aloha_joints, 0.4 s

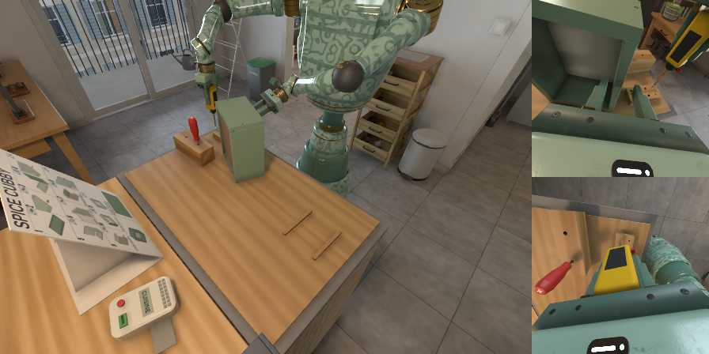R joints 77 64 -89 100 109 -94 -39, 440 -365 205, 0 -1 -100, -97 -24 0, 42. L joints 70 -11 -121 92 24 -94 -43, 390 -181 177, 80 -43 -42, -47 -88 -1, 44. Torso joints 441. Base. Camera 1082 458 704, -56 -46 -68, -63 77 -1
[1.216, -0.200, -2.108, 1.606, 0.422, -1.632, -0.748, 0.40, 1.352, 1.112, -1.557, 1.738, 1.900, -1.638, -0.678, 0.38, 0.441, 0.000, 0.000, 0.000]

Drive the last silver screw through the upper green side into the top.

[1.216, -0.201, -2.109, 1.605, 0.422, -1.631, -0.748, 0.40, 1.333, 1.104, -1.559, 1.727, 1.880, -1.616, -0.680, 0.29, 0.441, 0.000, 0.000, 0.000]
